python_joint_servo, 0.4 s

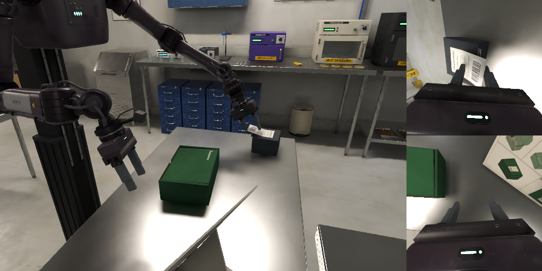R joints -16 7 15 112 -47 -70 21, 431 -283 171, 37 0 -93, 25 -96 10, 70. L joints 42 30 -56 45 -30 -22 -23, 665 304 90, 50 -3 -87, -86 4 -50, 42. Torso joints 940. Base. Camera 763 -754 544, -27 86 -42, 96 30 -1
right.servo_j([-0.272, 0.116, 0.264, 1.946, -0.814, -1.218, 0.369])
right.gripper.move(0.070)
left.servo_j([0.737, 0.531, -0.970, 0.790, -0.523, -0.382, -0.400])
left.gripper.move(0.042)
torso.move(0.940)
base.move(0.000, 0.000, 0.000)

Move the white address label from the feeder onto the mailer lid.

left.servo_j([0.743, 0.561, -0.954, 0.852, -0.562, -0.416, -0.374])
left.gripper.move(0.041)
